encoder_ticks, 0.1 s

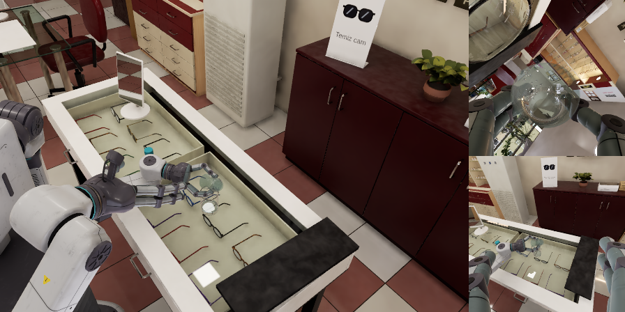R joints 84 37 -43 100 -81 69 -99, 519 -3 596, 30 84 -45, 94 -35 -3, 126, tips 0 -75 146, 12 74 147, -12 74 147. L joints -4 -5 31 101 -94 40 -41, 568 402 173, 99 -14 -4, 13 69 71, 37, tips 0 26 145, 12 -25 146, -12 -31 146. Torso joints 271. Camera 747 -497 1130, -8 74 -67, 99 13 2
3004,2473,1561,3185,1126,2832,924,126,0,-75,146,12,74,147,-12,74,147,2006,1991,2402,3203,977,2500,1582,37,0,26,145,12,-25,146,-12,-31,146,271

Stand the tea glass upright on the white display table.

3004,2473,1561,3186,1126,2832,925,126,0,-75,146,12,74,147,-12,74,147,2000,2002,2399,3213,952,2497,1607,22,0,8,139,12,-11,142,-12,-18,143,271
